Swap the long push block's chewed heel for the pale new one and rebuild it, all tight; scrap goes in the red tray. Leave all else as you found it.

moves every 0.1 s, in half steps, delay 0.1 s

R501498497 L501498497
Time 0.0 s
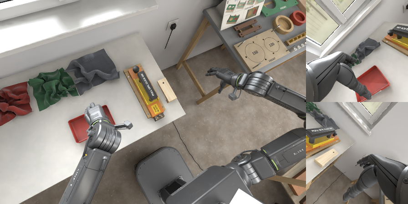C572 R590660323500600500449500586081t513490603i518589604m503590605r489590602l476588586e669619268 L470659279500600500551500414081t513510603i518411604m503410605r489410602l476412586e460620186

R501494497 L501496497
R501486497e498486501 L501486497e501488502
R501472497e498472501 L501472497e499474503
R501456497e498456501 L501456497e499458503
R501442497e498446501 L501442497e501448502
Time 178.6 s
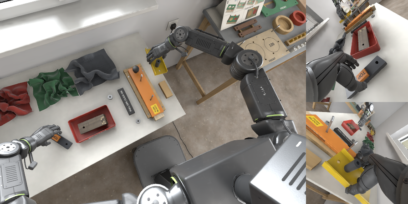C572 R528687364496600509409500459064t514502605i518579605m504579605r490578602l477574592e606626327 L410706262500600500441500419048t513491604i518431605m503430605r490430602l477428592e441626200

R469440377497488499500
R464468358497486499500
R461484353497486499500e492462498
R464492361498488501500e482466498
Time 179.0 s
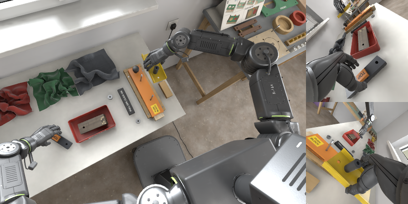C572 R523678346496600508411501454064t514502605i518579605m504579605r490578602l477574592e611615328 L410706262500600500441500419048t513491604i518431605m503430605r490430602l477428592e441626200

R468498375498488501500t500536494m500490499e476472497
R477506407
R487514439498494501500
R494514468
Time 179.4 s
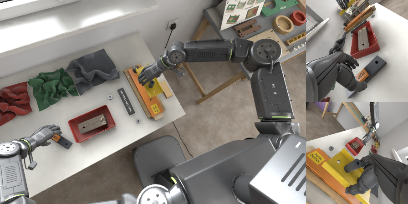C572 R518678328496600508414500449064t513502604i518579605m503579605r490578602l477574592e608610328 L410706262500600500441500419048t513491604i518431605m503430605r490430602l477428592e441626200

R499510484
hold
hold
R502500496
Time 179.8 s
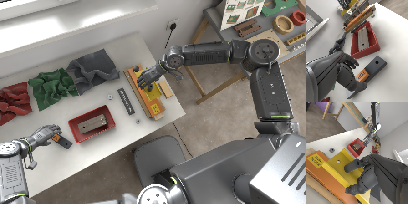C572 R517680325496600507414500448064t513502604i518579605m503579605r490578602l477574592e607610328 L410706262500600500441500420048t513491604i518431605m503430605r490430602l477428592e441626200

hold
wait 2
R502506503
R502512506502500499500
R502514506
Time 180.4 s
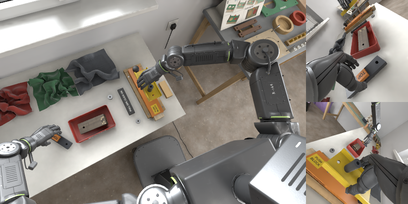C572 R517680325495600507414500448064t513502604i518579605m503579605r490578602l477574592e607611328 L410706262500600500441500419048t513491604i518431605m503430605r490430602l477428592e441626200

R502510506
R501506502
R501502497
R503500493
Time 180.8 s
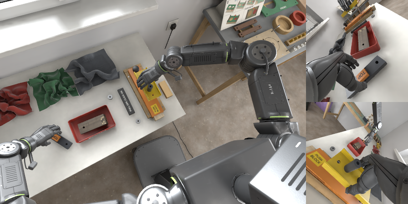C572 R517682326496600508415501448064t513502604i518579605m503579605r490578602l477574592e606612328 L410706262500600500441500419048t513491604i518431605m503430605r490430602l477428592e441626200

R506500494
R508500497
R508500502
R507500503
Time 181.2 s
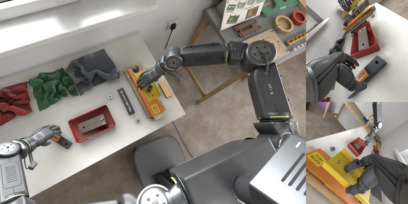C572 R517682326496600508414501448064t513502604i518579605m503579605r490578602l477574592e606612328 L410706262500600500441500419048t513491604i518431605m503430605r490430602l477428592e441626200

R502500503
R501502502
R502504499
hold
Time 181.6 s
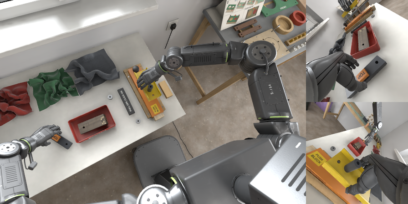C572 R517683326496600508415501448064t513502604i518579605m503579605r490578602l477574592e606613328 L410706262500600500441500419048t513491604i518431605m503430605r490430602l477428592e441626200

hold
hold
hold
R503486498
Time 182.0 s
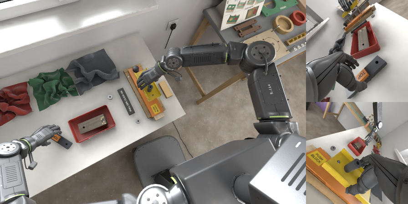C572 R517683326496600508415501448064t513502604i518579605m503579605r490578602l477574592e606613328 L410706262500600500441500419048t513491604i518431605m503430605r490430602l477428592e441626200

R503478498
R502478499
Rt500536494i500479499r500494501
hold
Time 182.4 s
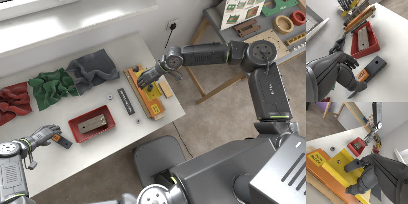C572 R517681326496600508414501448064t513502604i518579605m503579605r490578602l477574592e607612328 L410706262500600500441500419048t513491604i518431605m503430605r490430602l477428592e441626200

hold
hold
R503502498
R503506498498500501500
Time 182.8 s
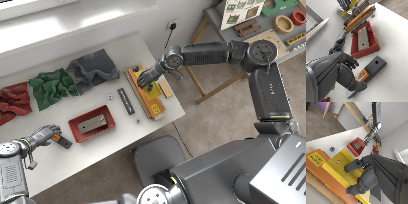C572 R517681326496600508414501448064t512502604i518579605m503579605r490578602l477574592e607611328 L410706262500600500441500419048t513491604i518431605m503430605r490430602l477428592e441626200

R502510496
R501508494e490502499
R504506495e497500499
R508502497
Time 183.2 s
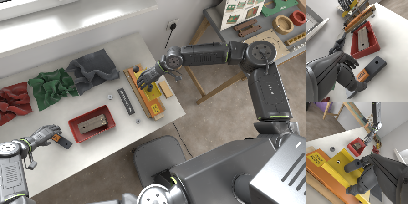C572 R517682326496600507415500448064t512502604i518579605m503579605r490578602l477574592e607613328 L410706262500600500441500419048t513491604i518431605m503430605r490430602l477428592e441626200

R508502502
R507500507
R500500507
R495500503t502536494r500495500
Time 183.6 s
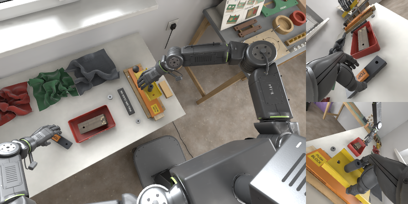C572 R517683326496600507415500448064t512502604i518579605m504579605r490579602l477574592e607612328 L410706262500600500441500419048t513491604i518431605m503430605r490430602l477428592e441626200

R493498497
R496498493500500500500
R501500494
R505502497
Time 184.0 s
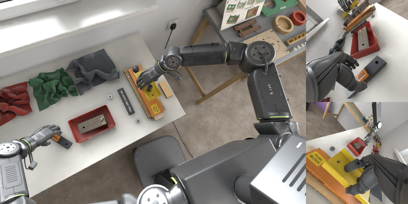C572 R516683326496600507414500448064t513502604i518579605m504579605r490578602l477574592e606613328 L410706262500600500441500419048t513491604i518431605m503430605r490430602l477428592e441626200

R508502497
R506502498
hold
hold
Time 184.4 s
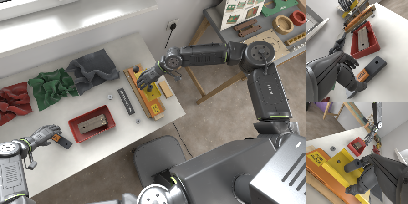C572 R517683326496600507415500448064t513502604i518579605m504579605r489578602l477574592e606613328 L410706262500600500441500419048t513491604i518431605m503430605r490430602l477428592e441626200

hold
R503516498
R503536498
R503560498e487538499
R503576498e486546497
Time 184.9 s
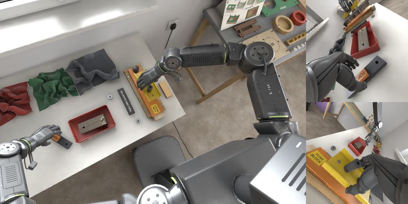C572 R517685326496600507415500448064t513502604i518579605m504579605r489578602l477574592e606615328 L410706262500600500441500419048t513491604i518431605m503430605r490430602l477428592e441626200

R503572501e483546497
R502560499e485540495
R502544499e488532496
R503534498e491526497
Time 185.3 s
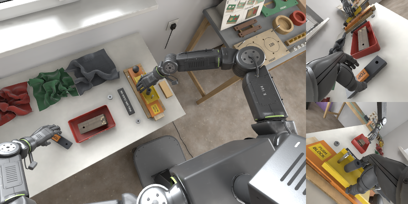C572 R517697326496600506415500448064t513502604i518579605m504579605r489578602l477574592e604621328 L410706262500600500441500419048t513491604i518431605m503430605r490430602l477428592e441626200

R503524498e493520497
R503514498e492512498
hold
hold
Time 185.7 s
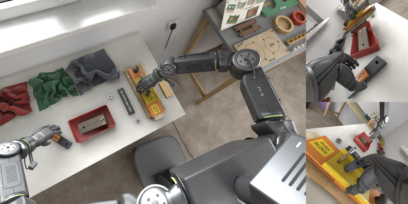C572 R517701326496600507415500448064t513502604i518579605m504579605r489578602l477574592e603624327 L410706262500600500441500419048t513491604i518431605m503430605r490430602l477428592e441626200

hold
Rt501528497i499484500m500492499
Rt500509500i500495500m500497500r500499500
Rt500499500i500501500m500501500r500501500
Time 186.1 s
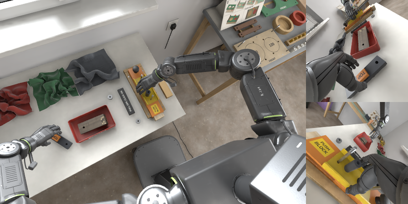C572 R517702326496600507415500448065t513502604i518579605m503579605r489578602l477574592e603624327 L410706262500600500441500419048t513491604i518431605m503430605r490430602l477428592e441626200

Rt500499500i500501500r500502500l500501500
Rt500499500i500502500m500502500r500502500l500502499
Rt500499500i500502500m500503500r500503500l500503499
Rt500494500i500505500m500506500r500506500l500507497
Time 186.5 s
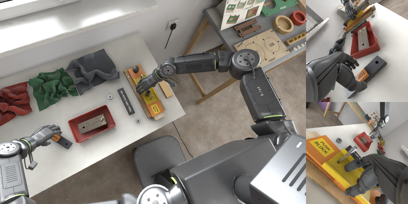C572 R517702326496600507415500448070t513499604i518581605m503581605r489581602l477575592e603624327 L410706262500600500441500419048t513491604i518431605m503430605r490430602l477428592e441626200

Rt500493500i500505500m500506500r500506500l499509496
Rt500495500i500502500m500502500r500503500l500507497
Rt500499500l499506497
hold
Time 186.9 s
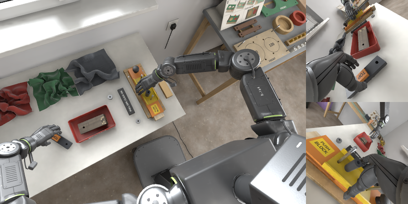C572 R517702326496600507415500448081t512492604i518586605m503586605r489586602l477582589e603624327 L410706262500600500441500419048t513491604i518431605m503430605r490430602l477428592e441626200

hold
R502496499
R502484499
R501470502
R493460512496502498500
R483458525492504496500
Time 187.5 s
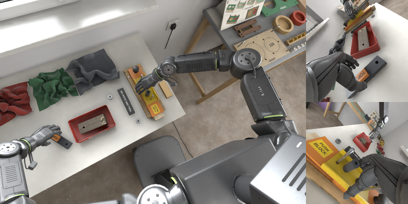C572 R517699326496600507415500448080t513493604i518585605m503586605r489586602l477582589e603623327 L410706262500600500441500419048t513491604i518431605m503430605r490430602l477428592e441626200

R476466533489504495500
R478480531489504495500
R484490523492502496500
R492496513
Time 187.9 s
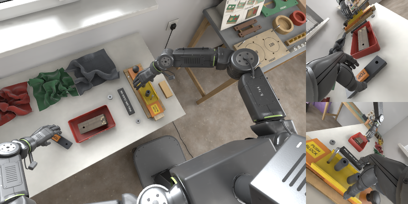C572 R513695331499600502414500450080t513493604i518585605m503585605r489586602l477582589e600623327 L410706262500600500441500419048t513491604i518431605m503430605r490430602l477428592e441626200

hold
R501498502
hold
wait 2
R504498499t500506500i499493500m500494500r500495500l500494503
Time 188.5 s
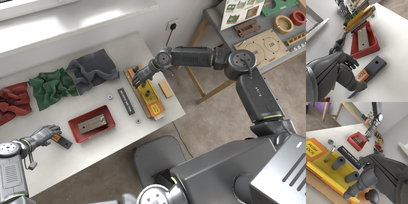C572 R512695332500600500413500450080t513493604i518585605m503585605r489586602l477582589e598625326 L410706262500600500441500419048t513491604i518431605m503430605r490430602l477428592e441626200

R507498500t500512500i499487500m500489500r500489500l500489503
Rt500512500i500487500m500488500r500488500l500488502
R507498500t500511500i500487500m500488500r500489500l500489500
Rt500512500i500487500m500488500r500488500l500493499
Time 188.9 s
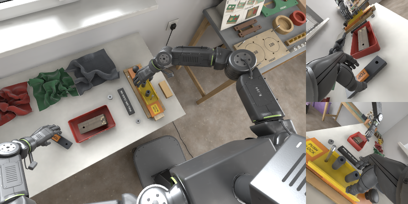C572 R513694332500600500413500450056t513505605i518572605m503574605r489575602l477569593e598625326 L410706262500600500441500419048t513491604i518431605m503430605r490430602l477428592e441626200

Rt500512500i500488500m500488500r500488500l500492499
Rt500511500i500488500m500488500r500488500l500489500
Rt500510500i500490500m500488500r500488500l500496500
Rt500510500i500495500m500495500r500494500l500495500
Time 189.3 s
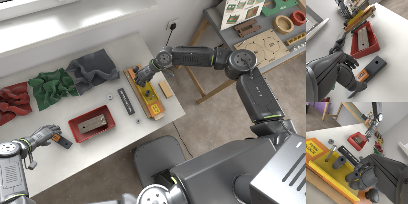C572 R513694333500600500413500450027t513518605i517556605m503558605r489560602l477557592e599625326 L410706262500600500441500419048t513491604i518431605m503430605r490430602l477428592e441626200

Rt500504500i500497500m500495500r500494500
Rt500502499m500500499r500493500l500494500
Rt501505498i500494498m500499499
Rt501511497i500493498m500498499
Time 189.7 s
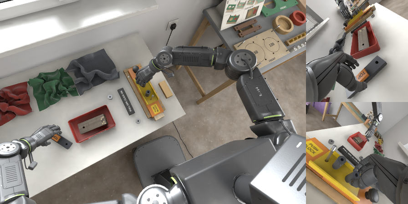C572 R513694333500600500413500450019t512522605i518554606m503554605r489550603l477552592e599625326 L410706262500600500441500419048t513491604i518431605m503430605r490430602l477428592e441626200

hold
Rt502512497i499492498m500497499r500499500l500498500
Rm500496499r500499500
Ri499491497
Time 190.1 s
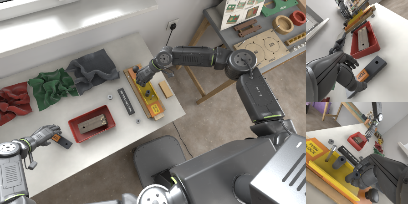C572 R513694333500600500413500450017t512523604i518553606m503553605r489548602l477550592e599625326 L410706262500600500441500419048t513491604i518431605m503430605r490430602l477428592e441626200

Rt501511497l500499500
hold
hold
hold
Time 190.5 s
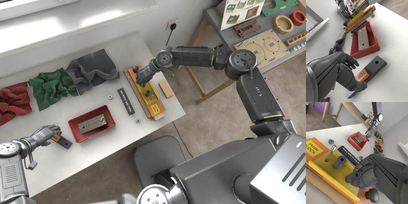C572 R513694333500600500413500450017t513523604i517553605m503552605r489547602l477548592e599625326 L410706262500600500441500419048t513491604i518431605m503430605r490430602l477428592e441626200

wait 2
R502494499
R502478499
R503456498e502472503
R503428498e508456504
R503408498e511446505
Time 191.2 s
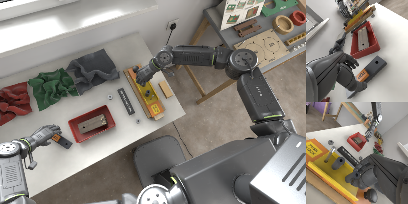C572 R513692333500600500413500450017t513523604i517553605m503552605r489547602l477548592e599623327 L410706262500600500441500419048t513491604i518431605m503430605r490430602l477428592e441626200

R503402498e507444503
R501408502e503452501
R494430516498500501500e489470498
R486454533
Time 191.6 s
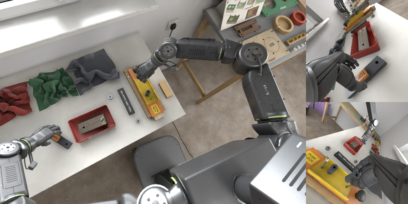C572 R513678333500600501413500450017t513523604i517553605m503552605r489547602l477548592e601614327 L410706262500600500441500419048t513491604i518431605m503430605r490430602l477428592e441626200

R482482538
R484500534
R491506523
R496506512
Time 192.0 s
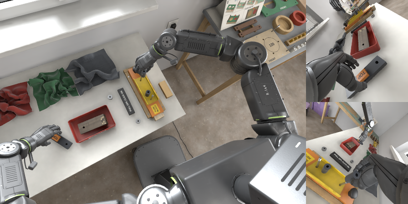C572 R510673338500600500413500450017t513523604i517553605m503552605r489547602l477548592e598614327 L410706262500600500441500419048t513491604i518431605m503430605r490430602l477428592e441626200

hold
hold
hold
hold
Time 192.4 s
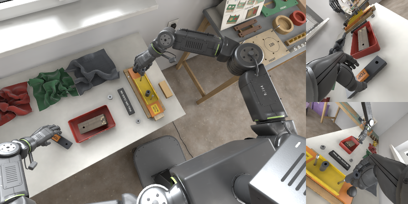C572 R509674340500600500413500450017t513523604i517553605m503552605r489547602l477548592e596615326 L410706262500600500441500419048t513491604i518431605m503430605r490430602l477428592e441626200

R502506499501500502500
R502512499501500504500
R502514499
R504514499
R503508501
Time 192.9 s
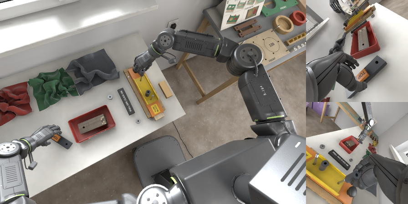C572 R509676340498600500413498450017t513523604i517553605m503552605r489547602l477548592e596616326 L410706262500600500441500419048t513491604i518431605m503430605r490430602l477428592e441626200

R501504502
R500500500
R499500496
R503500493501500502500
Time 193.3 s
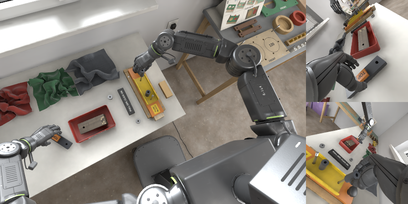C572 R509677340498600500413498450017t513523604i517553605m503553605r489547602l477548592e596617326 L410706262500600500441500419048t513491604i518431605m503430605r490430602l477428592e441626200

R506500491
R509498496
R510498501
R508498504
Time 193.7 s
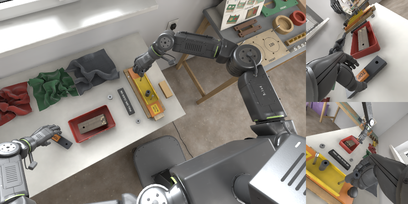C572 R509677339497600500413498450017t513523604i517553605m503553605r489547602l477548592e597617326 L410706262500600500441500419048t513491604i518431605m503430605r490430602l477428592e441626200

R503498505
R501502502
R501506497
hold
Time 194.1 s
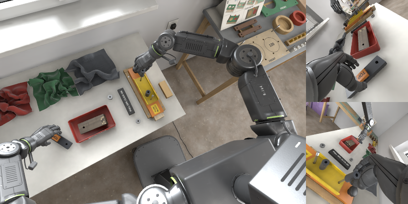C572 R509677340497600500413498450017t513523604i517553605m503553605r489547602l477548592e597618326 L410706262500600500441500419048t513491604i518431605m503430605r490430602l477428592e441626200

hold
hold
hold
R502516499
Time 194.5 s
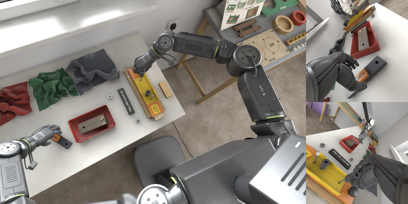C572 R509678340497600500413498450017t513523604i517553605m503553605r489547602l477548592e597618326 L410706262500600500441500419048t513491604i518431605m503430605r490430602l477428592e441626200

R502534499e488516496
R503556498
R503568498
R503566498t500511497m501496498
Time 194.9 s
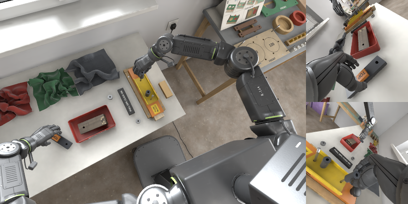C572 R509683340497600500413498450017t513523604i517553605m503553605r489547602l477548592e596620326 L410706262500600500441500419048t513491604i518431605m503430605r490430602l477428592e441626200

R503556498
R503542498
R503532501
R502522499
